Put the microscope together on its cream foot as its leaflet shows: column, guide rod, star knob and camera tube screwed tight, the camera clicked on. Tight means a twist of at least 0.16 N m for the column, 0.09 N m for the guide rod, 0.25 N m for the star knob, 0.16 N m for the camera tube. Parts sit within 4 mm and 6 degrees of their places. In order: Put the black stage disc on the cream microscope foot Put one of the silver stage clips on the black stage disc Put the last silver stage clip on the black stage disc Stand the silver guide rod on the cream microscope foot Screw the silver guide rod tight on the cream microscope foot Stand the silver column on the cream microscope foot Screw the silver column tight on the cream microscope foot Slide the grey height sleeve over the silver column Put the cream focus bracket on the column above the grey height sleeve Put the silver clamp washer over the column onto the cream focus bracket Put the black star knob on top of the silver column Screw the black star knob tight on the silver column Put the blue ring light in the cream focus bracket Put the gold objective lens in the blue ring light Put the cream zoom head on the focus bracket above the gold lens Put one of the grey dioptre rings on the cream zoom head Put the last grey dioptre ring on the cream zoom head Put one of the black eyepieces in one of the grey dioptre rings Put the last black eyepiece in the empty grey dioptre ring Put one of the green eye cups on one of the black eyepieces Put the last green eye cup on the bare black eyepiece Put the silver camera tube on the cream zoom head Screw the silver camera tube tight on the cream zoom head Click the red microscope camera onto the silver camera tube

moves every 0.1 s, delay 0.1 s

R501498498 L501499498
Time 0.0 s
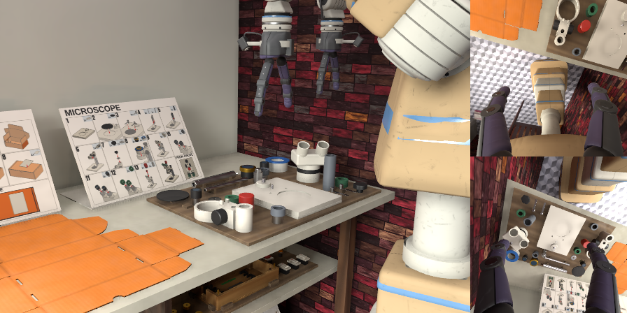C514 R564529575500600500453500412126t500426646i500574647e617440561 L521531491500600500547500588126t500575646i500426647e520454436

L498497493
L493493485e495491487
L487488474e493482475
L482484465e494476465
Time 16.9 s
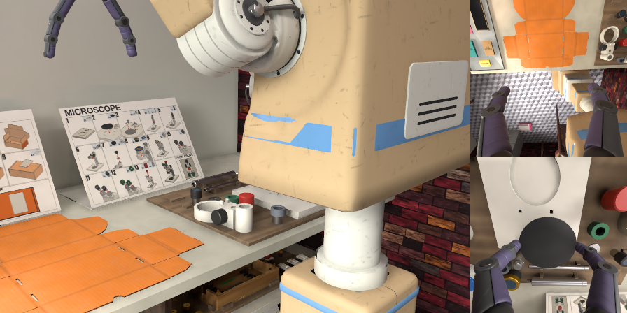C514 R519589579500600500428500431088t500446646i500551646e562496554 L441503450500600500572500570126t500575646i500426647e460434397

R535506479494501495500
R538507477493501494500
R537508477493501494500
R530508481494501495500
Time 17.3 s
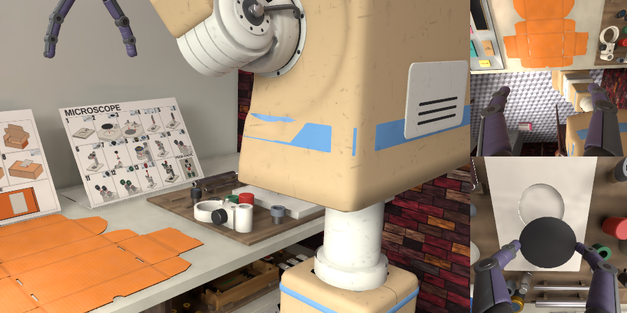C514 R531592572507600493427500432088t500446646i500551646e571496559 L441503450500600500572500570126t500575646i500426647e460434397

R524509485496501496500
R514511491497501497500
R508513495
R503509497
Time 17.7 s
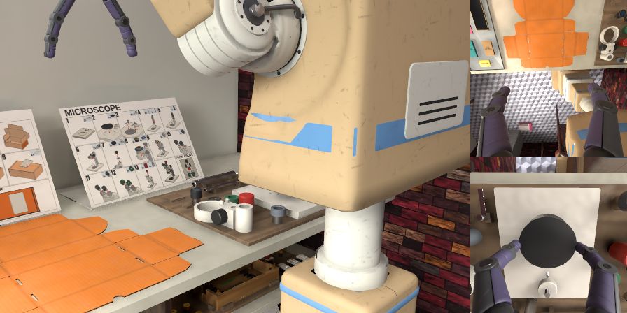C514 R541596566512598487426500433088t500446646i500551646e576499561 L441503450500600500572500570126t500575646i500426647e460434397

hold
hold
hold
hold
hold
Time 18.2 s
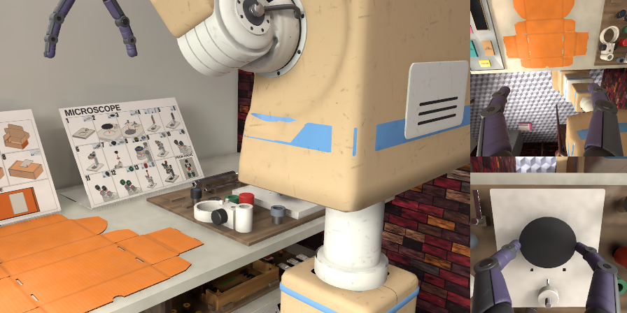C514 R542599565513598486426500433088t500446646i500551646e576501561 L441503450500600500572500570126t500575646i500426647e460434397

R500500499
R501502499
R501504499
R501504499
R500504499
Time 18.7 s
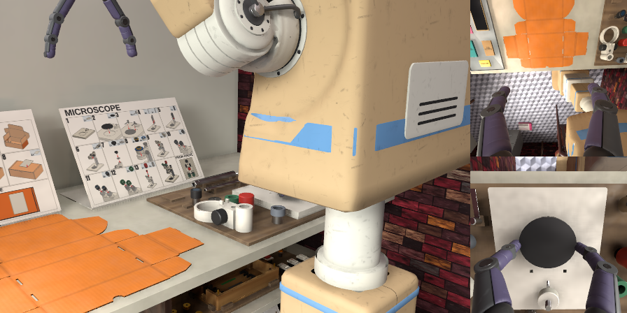C514 R542601565513598486426500433088t500446646i500551646e576502560 L441503450500600500572500570126t500575646i500426647e460434397

R501503499
hold
hold
Rt500506500i500490500
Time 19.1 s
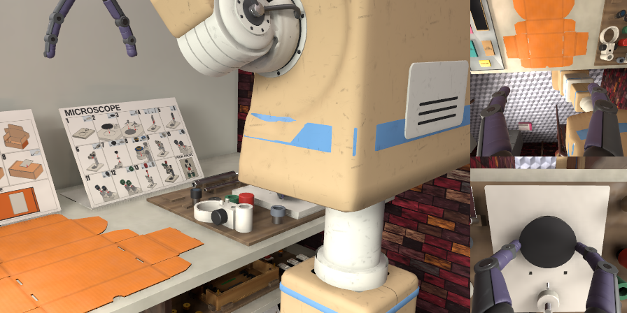C514 R542602565513598486426500433088t500446646i500551646e575503560 L441503450500600500572500570126t500575646i500426647e460434397

Rt500499500i500499500
Rt500498500i500502500
Rt500497500i500504500
Rt500492500i500511500
Ri500512500
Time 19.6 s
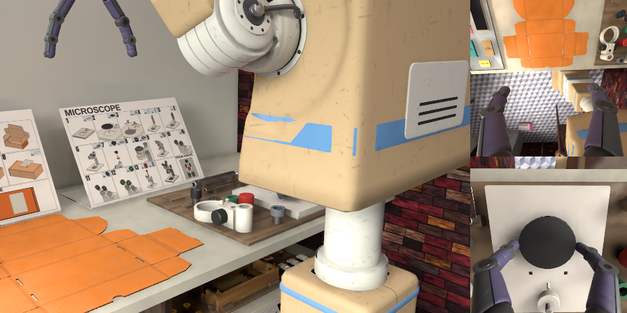C514 R542602565513598486426500433093t500443646i500552646e575503560 L441503450500600500572500570126t500575646i500426647e460434397

Rt500497500i500511500
Rt500501500
Rt500502500
Ri500499500
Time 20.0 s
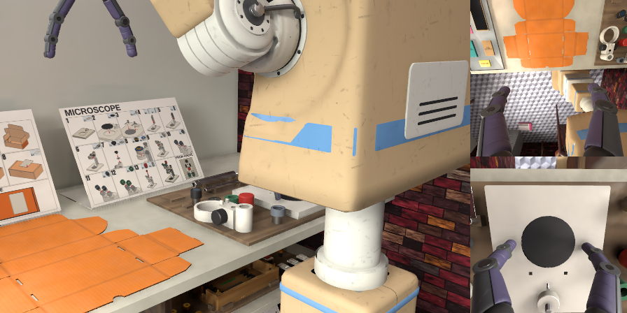C514 R542602565513598486426500433111t500438646i500565646e575503560 L441503450500600500572500570126t500575646i500426647e460434397

Rt500502501i500499501
R500498499t500507501i500490502
R500494499t500511501i500483503
R501487499t500512501i500481502
R501481499i500486501
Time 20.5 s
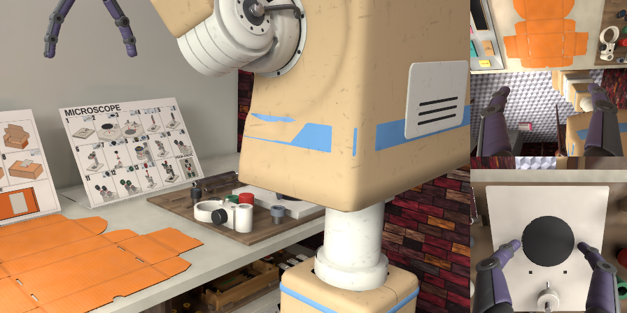C514 R542601565513598486426500433091t500447647i500554649e575502560 L441503450500600500572500570126t500575646i500426647e460434397

R501480498t500490499i500510498
R501484498
hold
hold
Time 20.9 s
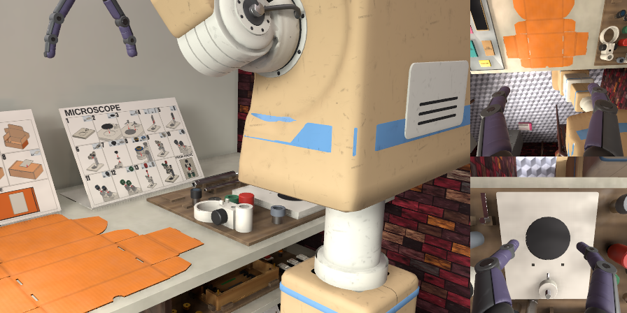C514 R542594565513598486426500433101t500440647i500558648e577498561 L441503450500600500572500570126t500575646i500426647e460434397

hold
hold
R511499500501501501500t500515500i500489500e509496503
R523500502502502501500t500513500
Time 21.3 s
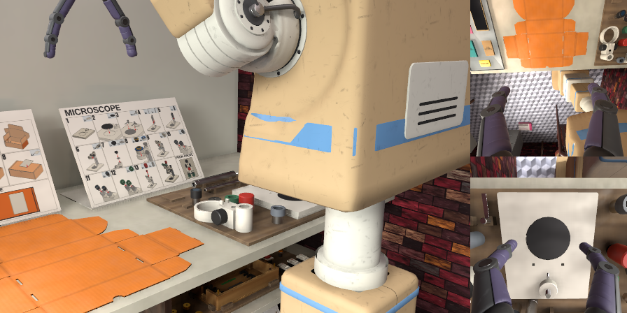C514 R542594565513598486426500433104t500439646i500560647e577498561 L441503450500600500572500570126t500575646i500426647e460434397

R539501505504504502500i500489500
R548501509505506503500t500503500i500489500
R552496514505507503500t500502500i500489500
R549491520505507503500t500505500i500489500
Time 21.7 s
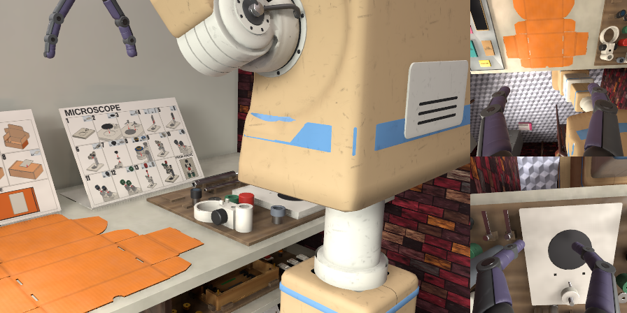C514 R558595568509599491422501438076t500452646i500545647e593496564 L441503450500600500572500570126t500575646i500426647e460434397

R545488528505507504500t500507500i500488500
R539488534505508504500t500508500i500488500
R533491534505507503500t500509500i500488500
R525495529504505503500t500511500i500487500
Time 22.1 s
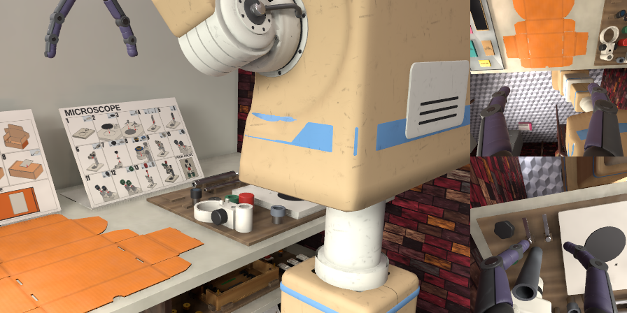C514 R575591581502600497415500447054t500460646i500531647e614495563 L441503450500600500572500570126t500575646i500426647e460434397

R515502519503503502500t500512500i500494500
R508507510502502501500t500513500i500494500
R503506503t500502499i500496499
R501501500t500504498i500490497
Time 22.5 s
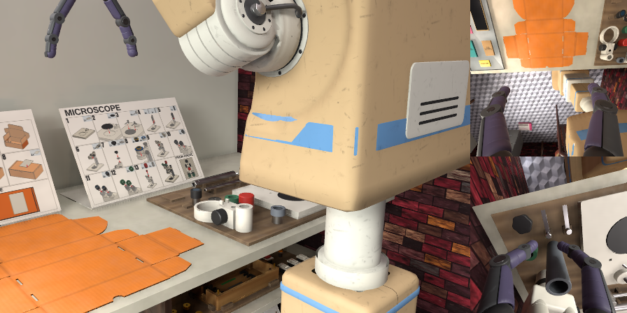C514 R581593589500600500413500450030t500475646i500521647e619496562 L441503450500600500572500570126t500575646i500426647e460434397

Rt500503499i500497499
Rt500508499i500493498
Rt500510498i500490496
Rt500501501i500504501
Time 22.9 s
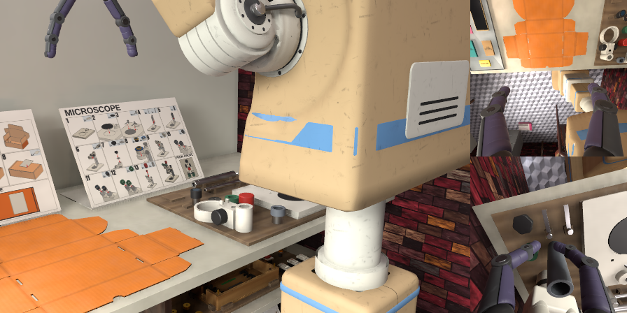C514 R581593589500600500413500450017t500480645i500514645e619496562 L441503450500600500572500570126t500575646i500426647e460434397

hold
R499498498
hold
hold
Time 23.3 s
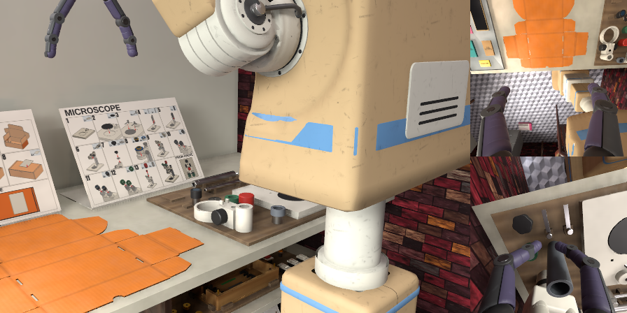C514 R581593589500600500413500450022t500480646i500519646e619496562 L441503450500600500572500570126t500575646i500426647e460434397

hold
R500504498500501500500e494499503
R500511498
R500516498500501499500
R500519498
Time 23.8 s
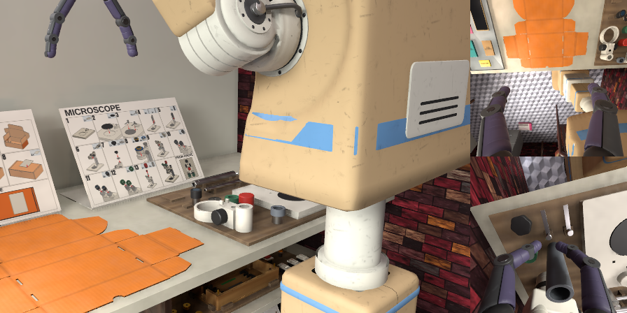C514 R580595589500600500413500451023t500480646i500519646e618496562 L441503450500600500572500570126t500575646i500426647e460434397

R500517498
R501513498
R501506498500500501500
hold
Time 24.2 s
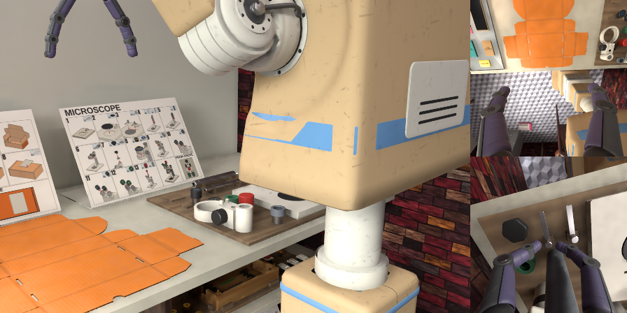C514 R581603588501600500413501451023t500480646i500519646e615500563 L441503451500600500572500570126t500575646i500426647e460434397

hold
Rt500505500i500496500
hold
Rt500505500i500496500
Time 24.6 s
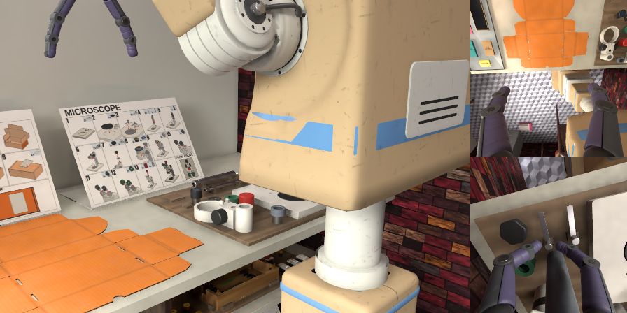C514 R581604588500600500413500451021t500481646i500519646e616500563 L441503450500600500572500570126t500575646i500426647e460434397

Rt500505500i500496500
Rt500505500i500496500
Rt500502500i500496500
Rt500502499i500497499
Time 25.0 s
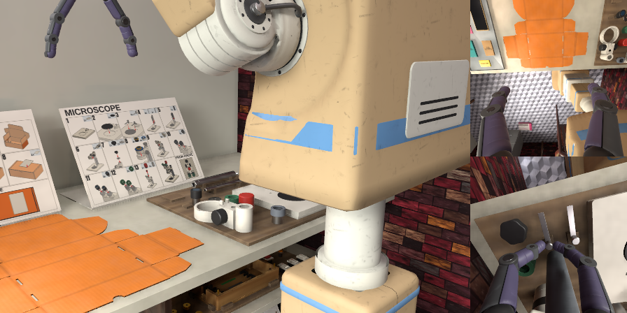C514 R581604588500600500413500451011t500487646i500514646e616500563 L441503450500600500572500570126t500575646i500426647e460434397

Rt500507497i500490496
Rt500512494i500483492
Rt500513494i500482492
Rt500513494i500482492
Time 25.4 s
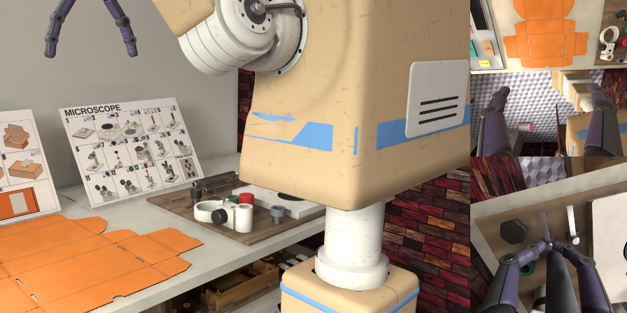C514 R581604588500600500413500451008t500488646i500513646e616500563 L441503450500600500572500570126t500575646i500426647e460434397

hold
R499496499
R499489498
R497481496
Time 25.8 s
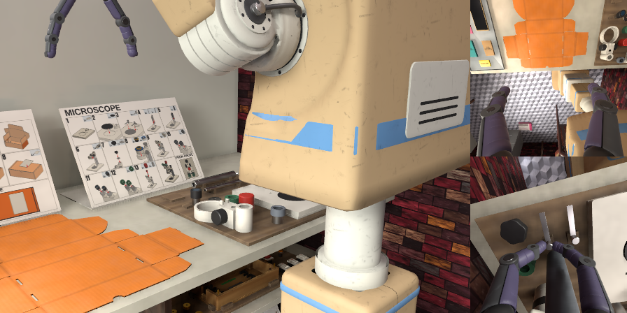C514 R580603588500600500413500451007t500489645i500512646e616500563 L441503450500600500572500570126t500575646i500426647e460434397

R492479490
R486482483
R477485477499500499500
R470487474
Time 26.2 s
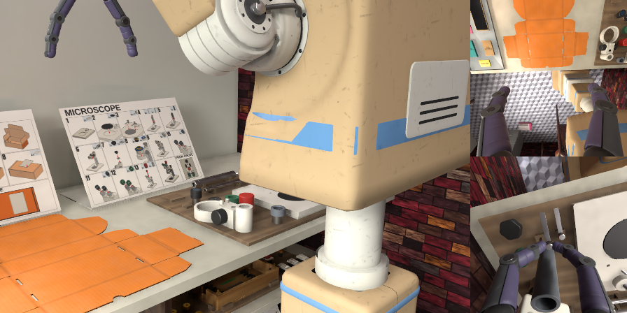C514 R577596584500600500413500451007t500489645i500512646e617497563 L441503450500600500572500570126t500575646i500426647e460434397

R464488477499500499500
R463490484498500499500e465495506
R460493494e458495504
R458496503
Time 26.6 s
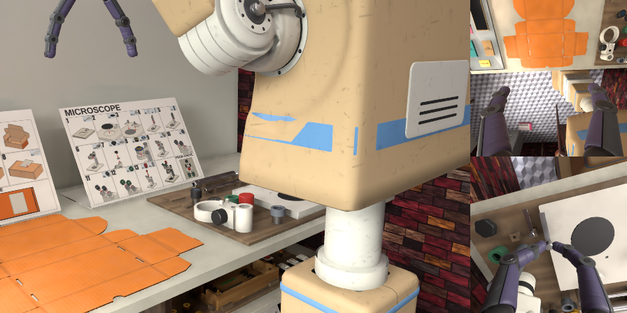C514 R562592576502600498413500451007t500489645i500512646e608495564 L441503450500600500572500570126t500575646i500426647e460434397

R456498508
R456499510
R463500509
R471502507
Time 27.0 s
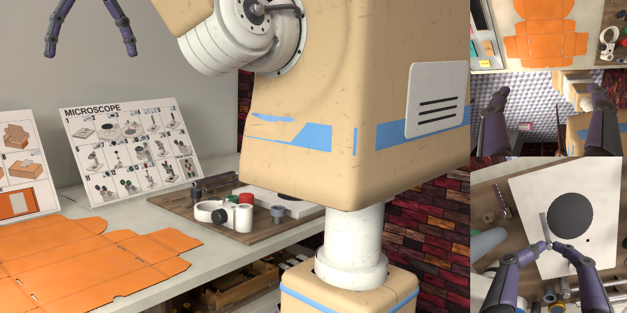C514 R544592580502600497413500451007t500489645i500512646e589496564 L441503450500600500572500570126t500575646i500426647e460434397

R483508504
R492512502
R498509500
hold
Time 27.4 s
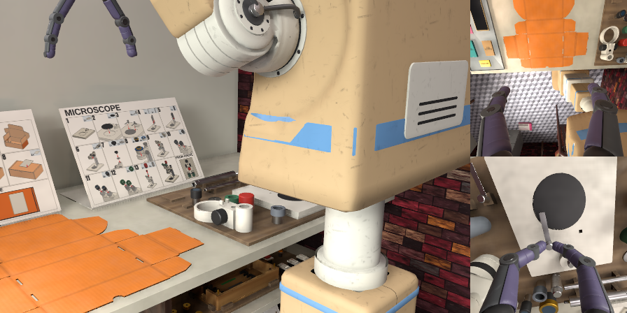C514 R538596582502600497413500451007t500489645i500512646e579499562 L441503450500600500572500570126t500575646i500426647e460434397

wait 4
R501498499
hold
hold
R501499499500499500500
R502501499500499501500
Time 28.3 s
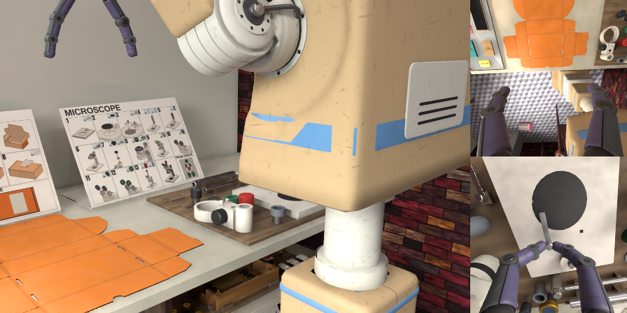C514 R538596582501600498413500451007t500489645i500512646e579499562 L441503450500600500572500570126t500575646i500426647e460434397

R502502499499498501500
R502502499499498501500
R502502499500498501500
R502503498500499501500
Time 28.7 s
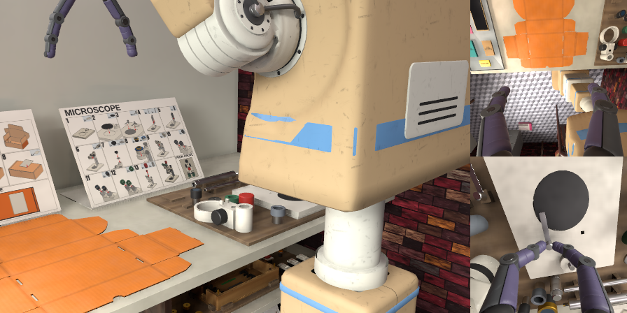C514 R538598582500600497414499449007t500489645i500512646e579500562 L441503450500600500572500570126t500575646i500426647e460434397

R501504498
R501503499
R501503499
R501503499
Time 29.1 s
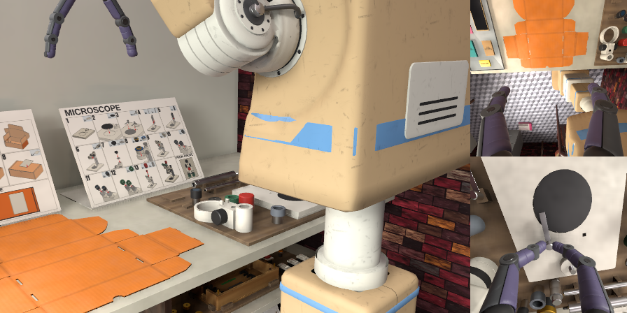C514 R538600582500600496414498448007t500489645i500512646e580501562 L441503450500600500572500570126t500575646i500426647e460434397

R501504499
R501504499
hold
R501500499
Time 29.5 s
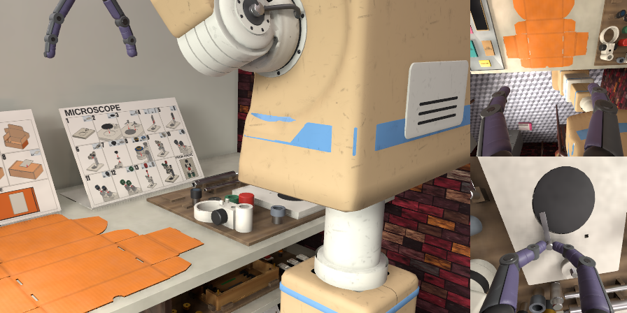C514 R538602582500600496414498448007t500489645i500513646e579503561 L441503450500600500572500570126t500575646i500426647e460434397

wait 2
Rt500506498i500490496
Rt500499500i500499500
Rt500498500i500502500
Rt500496500i500504500
Rt500493500i500506500
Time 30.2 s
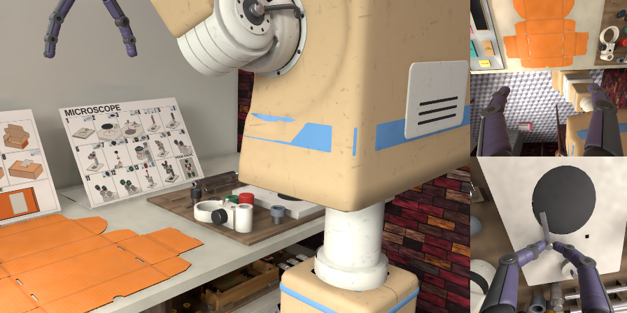C514 R538602582500600497414498448010t500487645i500514646e579503561 L441503450500600500572500570126t500575646i500426647e460434397

Rt500491501i500506500
Rt500492501i500503500
Rt500493501
hold
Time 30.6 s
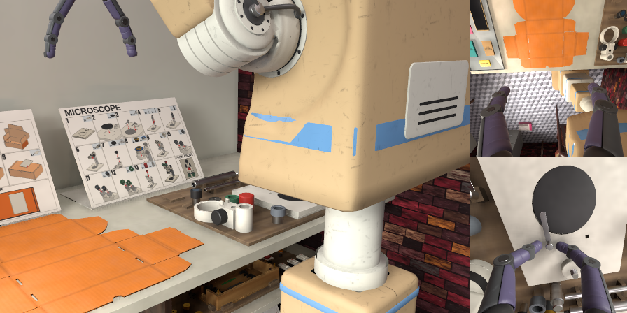C514 R538602582500600497414498448023t500480645i500520646e579503561 L441503450500600500572500570126t500575646i500426647e460434397

R501498499
R501493499
R501485498t500499501
R505481495t500502500
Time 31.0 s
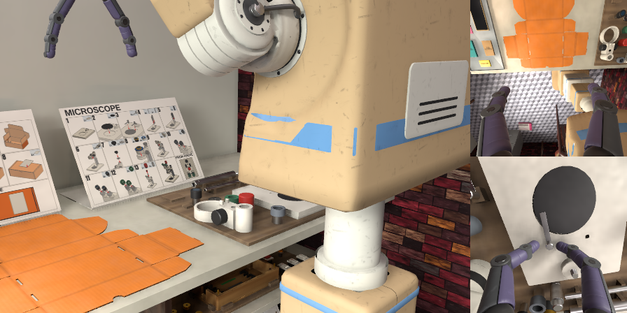C514 R538601582500600497414498448027t500476646i500520646e579502561 L441503450500600500572500570126t500575646i500426647e460434397

R513483490t500503500
R520489486500501500500t500503500
R526496483
R531498486500502500500e529494504
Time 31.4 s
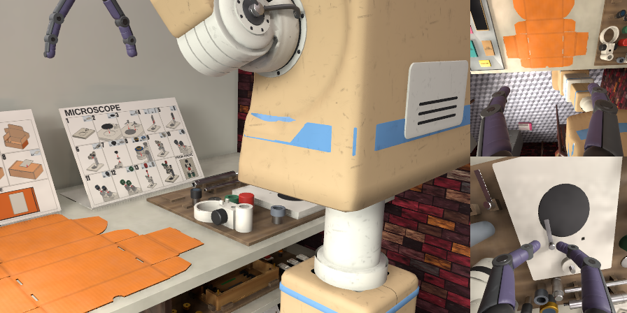C514 R543595579499600497414498449025t500479646i500520646e587498563 L441503450500600500572500570126t500575646i500426647e460434397

R535496492500503500500e532493502
R539491501500506500500
R543488507500511499500
R542489510501514499500
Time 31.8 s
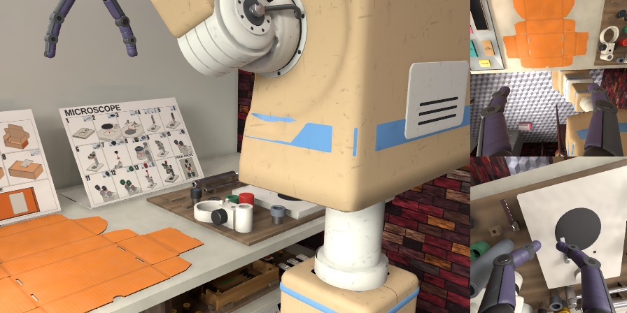C514 R556594576499600498412498453024t500479646i500520646e602496565 L441503450500600500572500570126t500575646i500426647e460434397

R535491509502515499500
R526496506501513499500
R515503504501509500500
R509507502501505500500
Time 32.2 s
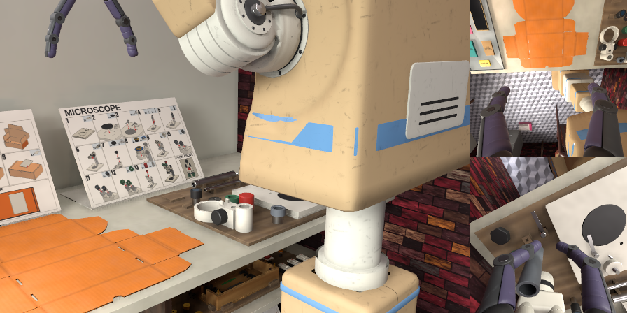C514 R571591580499600500404499471024t500479646i500520646e615495563 L441503450500600500572500570126t500575646i500426647e460435397

hold
hold
hold
hold
hold
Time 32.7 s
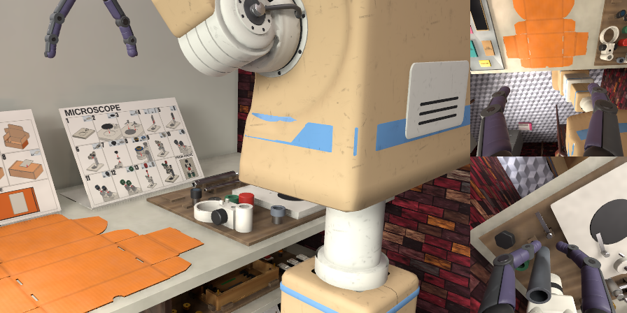C514 R573593581499600500403500475024t500479646i500520646e616496563 L441503450500600500572500570126t500575646i500426647e460435397

hold
R499498498
hold
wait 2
R500505498
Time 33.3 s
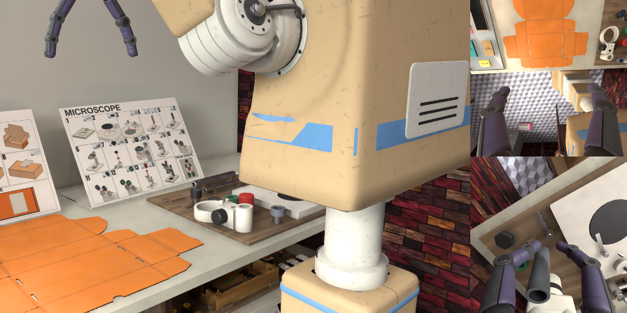C514 R573593581499600500403500475024t500479646i500520646e616496563 L441503450500600500572500570126t500575646i500426647e460435397

R500512498499501499500
R500517498
R499518499
R500517499
